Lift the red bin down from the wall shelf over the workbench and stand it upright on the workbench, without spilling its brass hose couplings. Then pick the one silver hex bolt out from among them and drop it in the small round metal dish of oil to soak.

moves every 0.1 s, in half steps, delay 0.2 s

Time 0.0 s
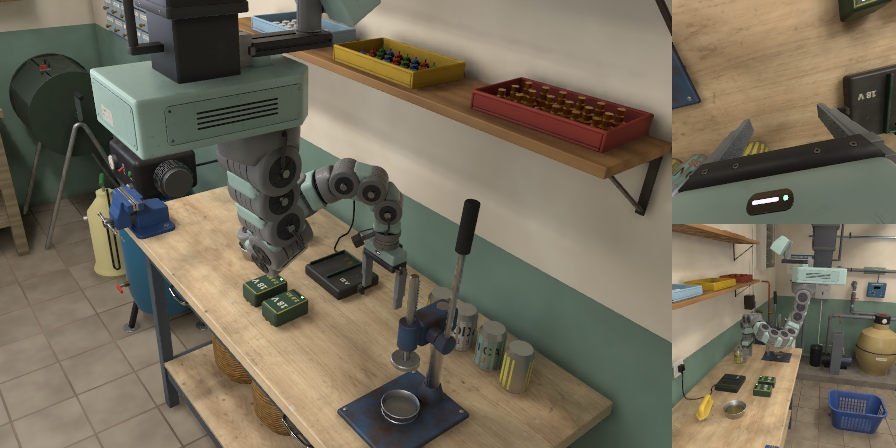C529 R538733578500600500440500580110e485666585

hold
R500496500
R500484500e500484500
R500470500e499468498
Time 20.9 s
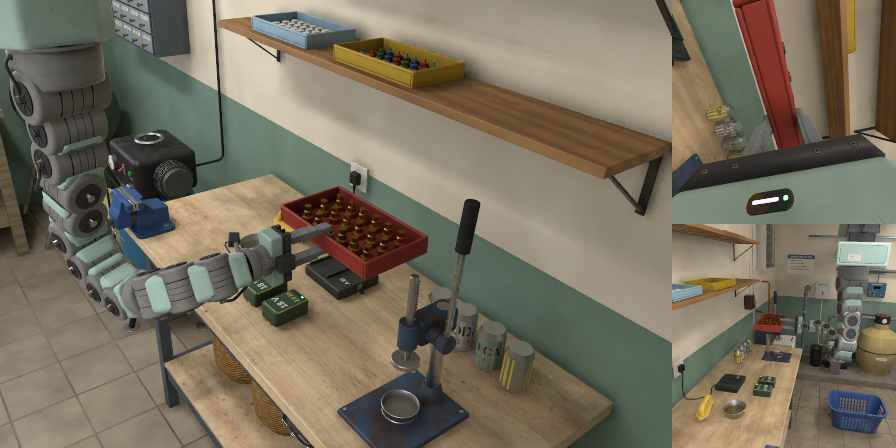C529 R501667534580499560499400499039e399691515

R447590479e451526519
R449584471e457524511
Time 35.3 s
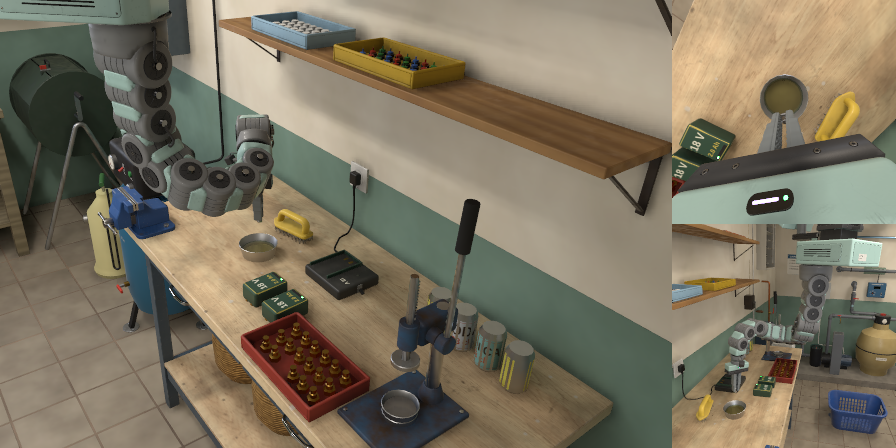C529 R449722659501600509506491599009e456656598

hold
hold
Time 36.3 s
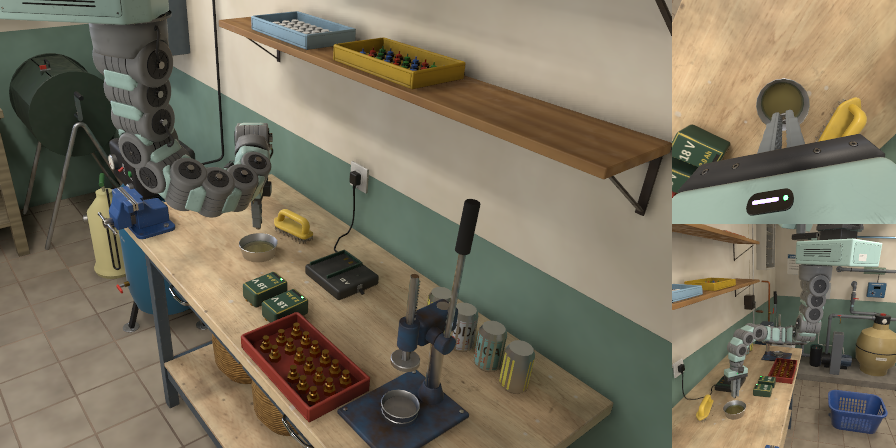C529 R449729660500600509506491599009e454659599

R497554507
R500538504
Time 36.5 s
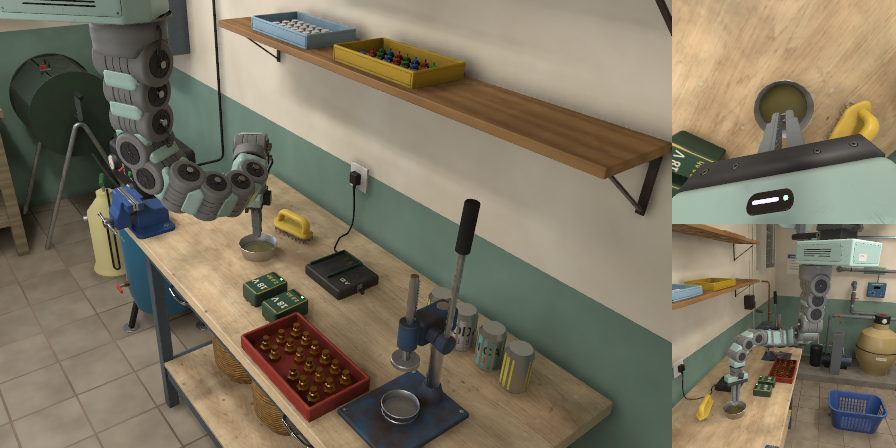C529 R448738660500600508506492599009e452664599

R500522500
R500508500
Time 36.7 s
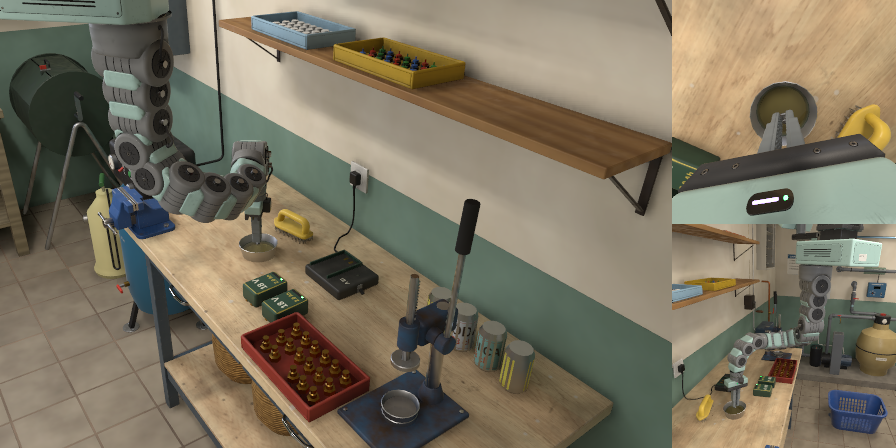C529 R448743661500600509505491599009e450667600

hold
R499500503
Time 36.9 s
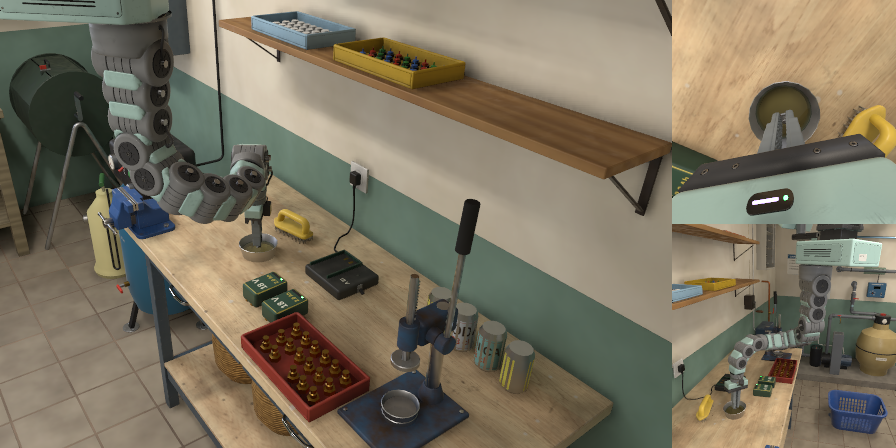C529 R448746661500600509506491599009e449669599

hold
R498500501500500500531
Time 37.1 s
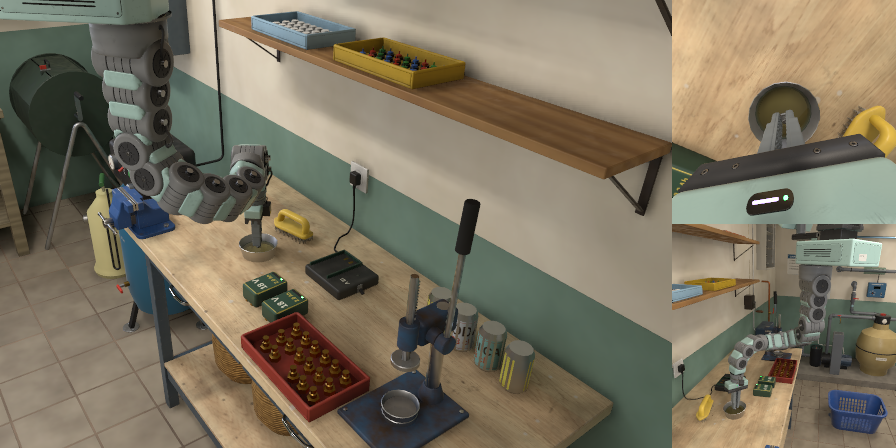C529 R448746661500600509505491599009e449669599

hold
R500500500
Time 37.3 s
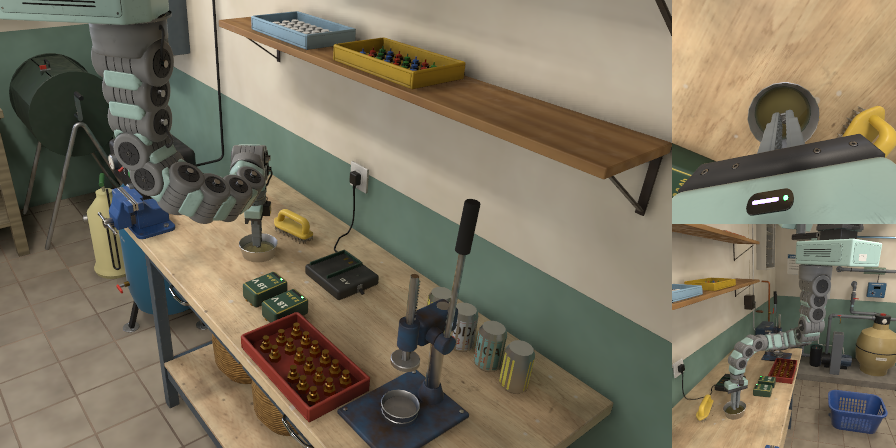C529 R448746661500600509505491599009e449669599

hold
hold
